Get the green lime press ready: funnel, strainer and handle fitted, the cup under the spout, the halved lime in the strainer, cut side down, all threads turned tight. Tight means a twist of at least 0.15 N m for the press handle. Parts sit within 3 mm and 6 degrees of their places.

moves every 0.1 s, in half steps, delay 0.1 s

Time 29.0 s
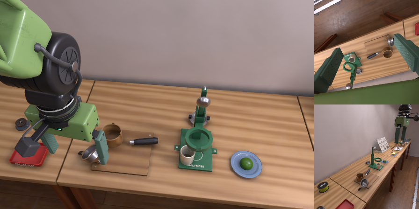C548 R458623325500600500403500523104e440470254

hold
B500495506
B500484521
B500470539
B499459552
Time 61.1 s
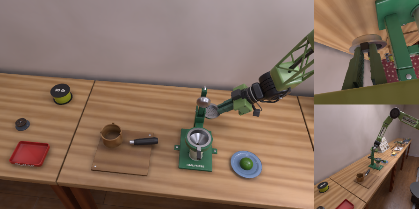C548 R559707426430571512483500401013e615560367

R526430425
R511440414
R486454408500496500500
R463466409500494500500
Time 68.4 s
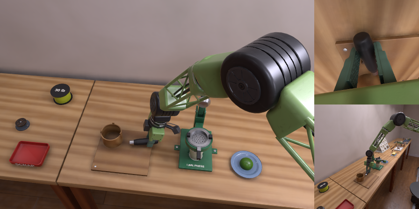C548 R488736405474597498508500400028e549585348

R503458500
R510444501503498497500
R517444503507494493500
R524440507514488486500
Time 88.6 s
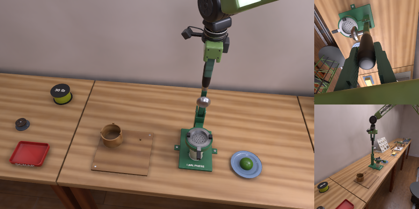C548 R538647413500600500527500596028e587524327

R500496500499574501500
R500496500500564500510
R500496500500542500509
R499500499499520501500
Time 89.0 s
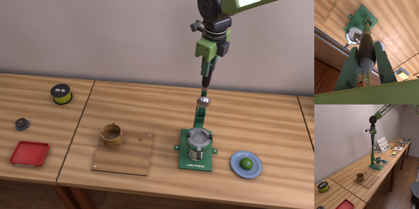C548 R538647414500600500571500570037e587523327

R500502500499508501500
hold
hold
hold
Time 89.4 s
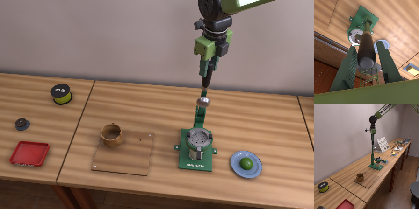C548 R538647414500600500575500566037e587523327

hold
hold
R500500500500470500500
R500500500500440500500
R500500500500426500500
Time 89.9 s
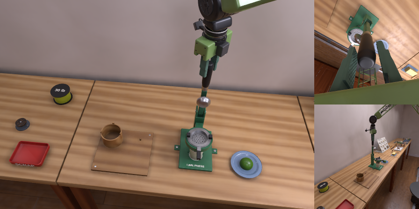C548 R538647413500600500569500573037e587523327

R500500500500420500500
R500500500500418500500
R500500500500420500500
R500500500500420500500
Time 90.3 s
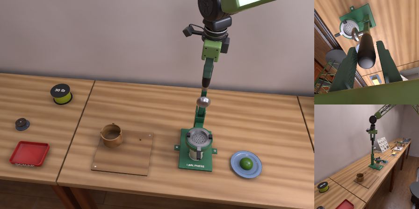C548 R538647414500600500517500599037e587524328

R500500500500420500500
R500500500500420500500
R500500500500420500500
R500500500500420500500
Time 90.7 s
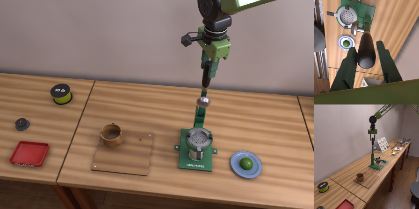C548 R538647414500600500451500587037e587524328

R500500500500418500500
R499500499500418500500
R500500500500420500500
R500500500500420500500
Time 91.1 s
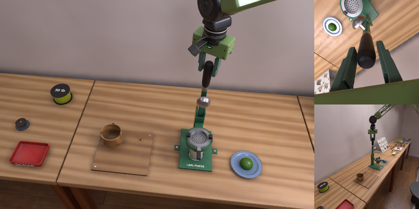C548 R538647413500600500410500543037e587524327

R500500500499420501500
R500500500499420501500
R500500500500420500500
R500500500500420500500
